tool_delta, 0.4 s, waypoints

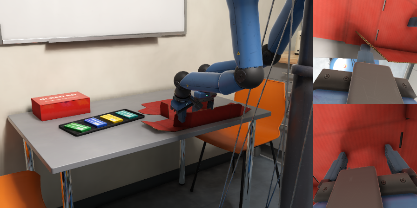R 236 519 1659, -3 100 4, 83 0 56, 89. L 113 476 1448, 3 89 46, 79 -30 54, 0. Base. Camera 1265, 0 27 96, 100 0 0

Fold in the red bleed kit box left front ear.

R496502511500500499501 L529552515501477500500 B500500500
